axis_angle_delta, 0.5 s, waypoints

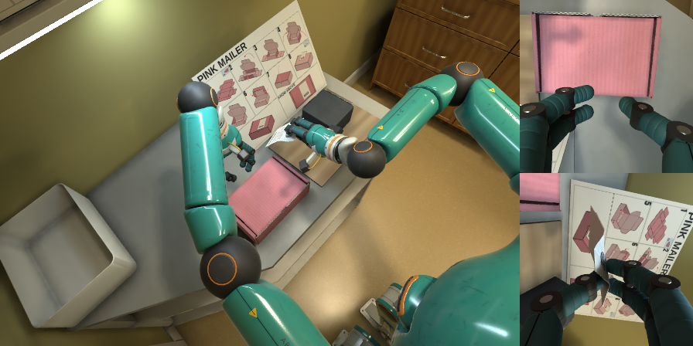R 593 -108 188, 87 -7 -48, 48 26 84, 0, tips 0 -7 145, 12 7 147, -12 6 147. L 617 68 174, -19 -5 -98, -4 100 -4, 26, tips 0 22 146, 12 -21 146, -12 -21 146. Base. Camera 291 210 792, 40 -25 -88, -68 -73 -10

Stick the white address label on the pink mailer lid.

right position: -4.5 6.0 -1.0; rotation: -0.08 -0.19 -0.98 12.4; thumb: 0.0 0.4 -0.1; index: 0.0 -0.3 -0.2; middle: 0.0 -0.3 -0.1
left position: 0.0 0.0 0.0; rotation: -0.05 -0.66 0.75 0.1; gripper: 2.6; thumb: 0.0 0.0 0.0; index: 0.0 0.0 0.0; middle: 0.0 -0.1 0.0
base: 0.0 0.0 0.0
